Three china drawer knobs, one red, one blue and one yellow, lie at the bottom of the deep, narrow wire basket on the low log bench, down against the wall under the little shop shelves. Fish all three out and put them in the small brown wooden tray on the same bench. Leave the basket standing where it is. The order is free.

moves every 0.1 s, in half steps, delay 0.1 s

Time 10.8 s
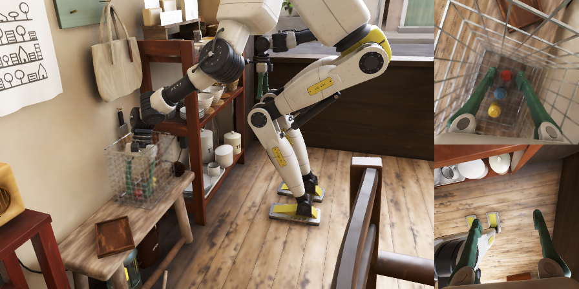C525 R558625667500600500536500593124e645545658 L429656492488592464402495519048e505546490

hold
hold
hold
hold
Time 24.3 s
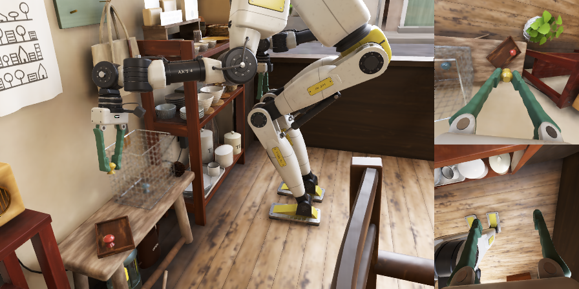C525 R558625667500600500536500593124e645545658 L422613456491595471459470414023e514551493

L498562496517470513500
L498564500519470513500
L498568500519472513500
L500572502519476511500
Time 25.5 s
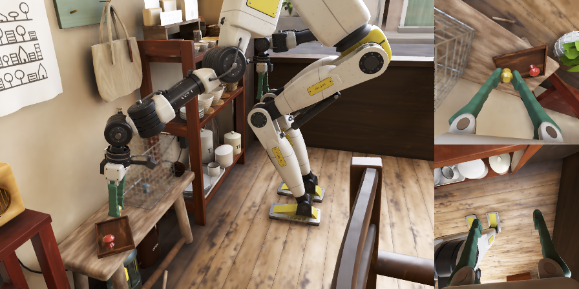C525 R558625667500600500536500593124e645545658 L421646455482598494497494400023e506549497

L500514498
L500528498
L498536498
L500536498500500502500
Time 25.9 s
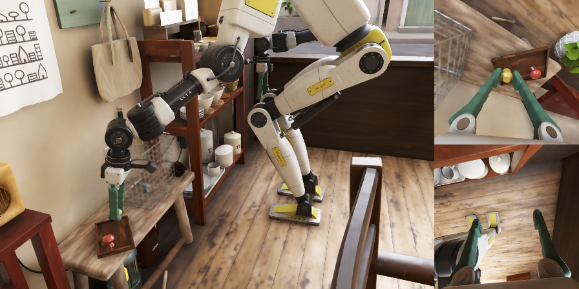C525 R558625667500600500536500593124e645545658 L421650454482598494497494400023e504548496

L500528498
L500518500500500500521
L500510500
L500506500
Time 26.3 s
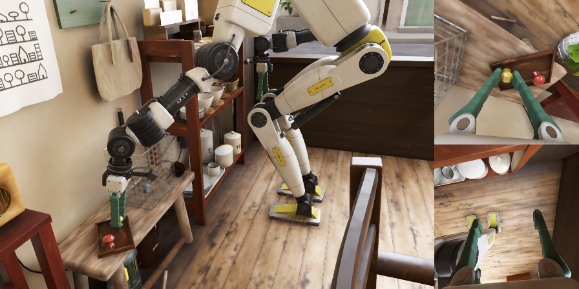C525 R558625667500600500536500593124e645545658 L421656454481598494497494400025e500545494

hold
hold
hold
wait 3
L500478500
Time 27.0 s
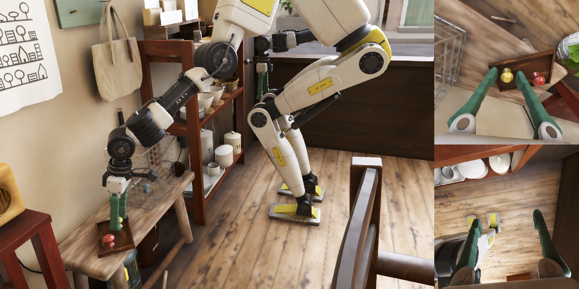C525 R558625667500600500536500593124e645545658 L421656454481598494497494400044e500545494

L500452500498500500512
L500426498496500498500e546522507
L500410500492504498500e542518505
L500404498486512493500
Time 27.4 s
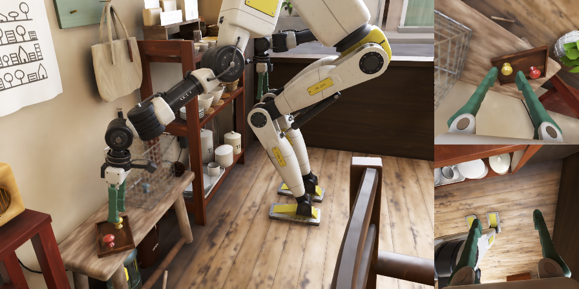C525 R558625667500600500536500593124e645545658 L421644454482598492497491400048e509550496

L502410502483522489500
L502422500483528489500
L502432500483530487500
L502438502485532487500
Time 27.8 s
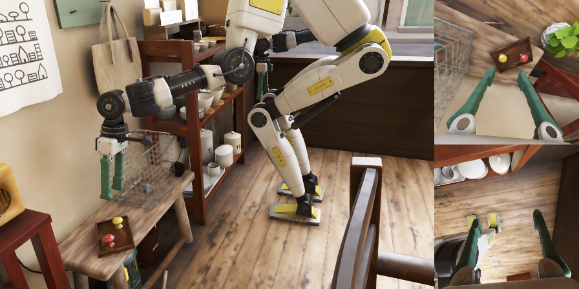C525 R558625667500600500536500593124e645545657 L422626454486597482480480404056e513551494

L502438506487532485500
L503440510487532485500
L503440516487532485500
L506446526489534485500
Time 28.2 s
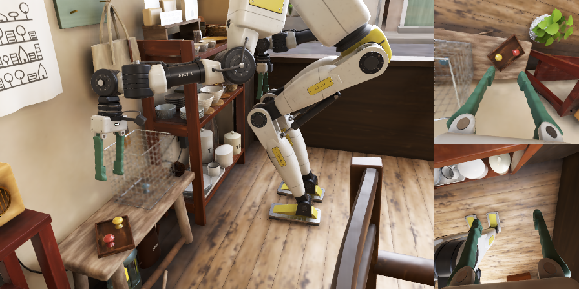C525 R558625667500600500536500593124e645545657 L422614455490596475459473413056e513550493

L510452537491534485500
L511464547493534486500
L513474555493534488500
L514484561495534488500
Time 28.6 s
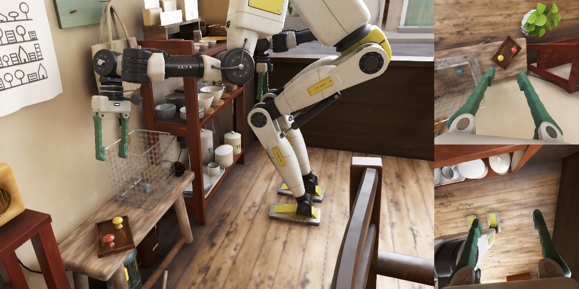C525 R558625667500600500536500593124e645545658 L424603464493595470433473431056e513552499

L516492563497534486500
L516496565499536486500
L516500565501536488500
L516502563501536488500
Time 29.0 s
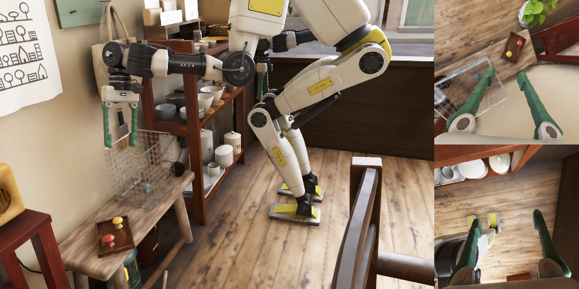C525 R558625667500600500536500593124e645545658 L428601478493595469415478452056e515555508

L516504563501536488500
L516510561501534488500
L514520559501534490500
L513534551503536490500
